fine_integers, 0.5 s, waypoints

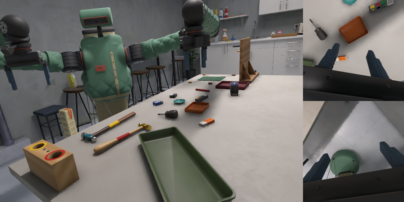R 706 -323 200, 0 0 -100, 0 -100 0, 110. L 827 320 192, 0 0 -100, 8 100 0, 60. Camera 1556 -76 311, -92 24 -29, 28 95 -11
70638,-32337,20006,31406,13,-39,11000,82664,31965,19192,-1286,-31360,-26,6021

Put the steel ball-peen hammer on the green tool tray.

70650,-32412,20022,31412,14,-19,11000,82367,20416,17052,-5239,-30973,25,6021
